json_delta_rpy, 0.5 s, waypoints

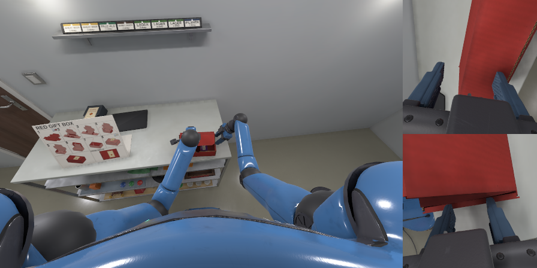R 568 -140 92, 1 50 -87, 100 -2 0, 50. L 528 20 208, 59 1 -81, -81 -1 -59, 76. Base. Head -4 56. Camera 101 -5 851, 56 -4 -83, -7 -100 0

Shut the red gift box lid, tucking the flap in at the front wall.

{"right": {"position": {"x": -0.5, "y": -0.8, "z": -6.5}, "grip": 0.95}, "left": {"position": {"x": 3.5, "y": -26.1, "z": 1.6}, "rotation": {"roll": -0.1, "pitch": 6.9, "yaw": -1.4}, "grip": 0.58}}
